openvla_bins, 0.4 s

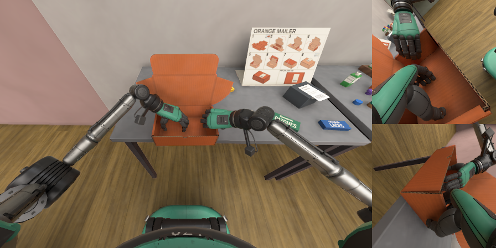R 114 -2 555, 0 0 100, -100 -1 0, 18, tips 17 33 124, 22 67 125, 5 65 125, -12 62 121, -28 64 109. L -52 22 563, 0 60 80, -100 -1 1, 67, tips 15 -5 124, 21 -88 125, 3 -88 125, -13 -88 122, -27 -91 109. Base. Head 0 43. Camera 1255, 0 -61 -79

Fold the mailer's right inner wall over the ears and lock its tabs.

128 128 128 128 128 128 0 127 129 128 128 127 128 128 128 128 128 128 128 128 127 128 128 128 128 128 128 128 175 128 128 128 128 128 128 128 128 128 128 128 128 128 128 128 128 128 128 128 128
